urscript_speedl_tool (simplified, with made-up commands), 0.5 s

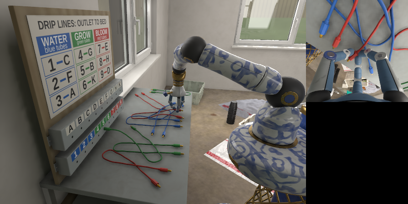R 142 499 1031, 0 100 0, -6 0 100, 7, tips 0 -17 145, 9 7 143, -4 6 141. Base. Camera 529, 0 40 92, 100 0 0

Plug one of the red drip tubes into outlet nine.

speedl(in_tool([0.000, 0.000, -0.010, 0.00, 0.00, 0.00]), a=5)
rq_move(255)
set_thumb([0.000, 0.000, 0.000])
set_index([0.000, 0.000, 0.000])
set_middle([0.000, 0.000, 0.000])
set_base([0.000, 0.000, 0.000])
